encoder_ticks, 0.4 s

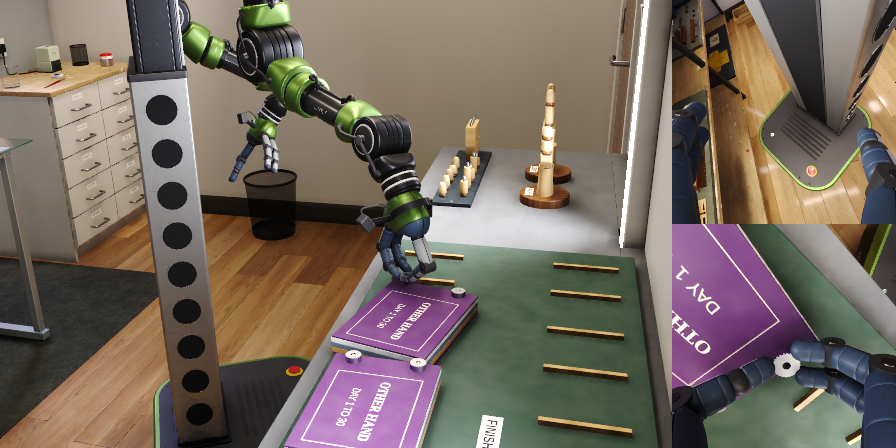R joints 67 -1 81 -7 -40 -169, 241 -621 60, 0 0 -100, -28 96 0, 13, tips 0 -16 129, 12 14 131, -12 16 130. L joints -1 -31 92 0 -101 -73, 79 133 35, -36 -61 -70, -58 74 -35, 126, tips 0 75 145, 12 -74 147, -12 -74 147. Torso joints 836. Base. Camera -107 -1707 612, 20 91 -37, 97 -23 -4
2810,2036,2967,1970,1590,120,13,0,-16,129,12,14,131,-12,16,130,2040,1697,3090,2051,898,1214,126,0,75,145,12,-74,147,-12,-74,147,836,0,0,2048

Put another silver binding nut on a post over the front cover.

2809,2041,2947,1967,1605,125,0,0,-13,128,12,12,130,-12,13,128,2039,1697,3090,2052,898,1216,126,0,75,145,12,-74,147,-12,-74,147,836,0,0,2048
